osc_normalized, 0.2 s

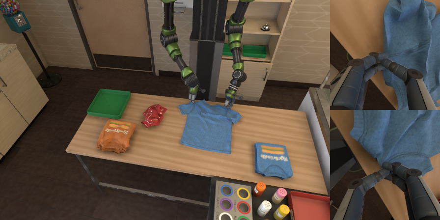R 242 -41 36, 12 0 -99, 96 -25 12, 0, tips 0 0 140, 12 3 143, -12 1 143. L 259 212 36, 9 0 -100, 85 -52 7, 0, tips 0 0 139, 12 -2 143, -12 -3 143. Base. Camera 1405 88 1190, -65 -20 -73, -23 97 -6

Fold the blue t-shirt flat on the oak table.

[-0.002, -0.003, 0.002, -0.006, -0.003, -0.001, 1.00, 0.000, 0.000, 0.000, 0.000, 0.000, 0.000, 0.000, 0.000, 0.000, 0.000, 0.000, 0.000, 0.000, 0.000, 0.000, 1.00, 0.000, 0.000, 0.000, 0.000, 0.000, 0.000, 0.000, 0.000, 0.000, 0.000, 0.000, 0.000]
